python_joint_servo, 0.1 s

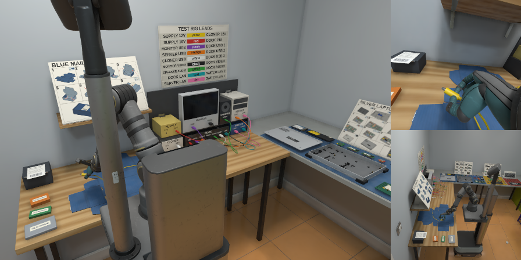R joints -21 27 5 131 24 -29 36, 474 190 95, 25 52 -82, 90 -43 0, 1, tips 16 29 89, 16 47 91, 5 38 53. Torso joints 580. Base. Camera -630 251 753, 79 -46 -40, -51 -86 -1
arm.servo_j([-0.361, 0.465, 0.083, 2.290, 0.412, -0.500, 0.620])
arm.gripper.move(0.001)
arm.move_thumb(0.016, 0.029, 0.089)
arm.move_index(0.016, 0.047, 0.091)
arm.move_middle(0.005, 0.038, 0.053)
torso.move(0.580)
base.move(0.000, 0.000, 0.000)

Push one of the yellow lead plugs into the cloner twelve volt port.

arm.servo_j([-0.236, 0.379, 0.060, 2.427, 0.312, -0.539, 0.703])
arm.gripper.move(0.000)
arm.move_thumb(0.018, 0.048, 0.078)
arm.move_index(0.020, 0.029, 0.077)
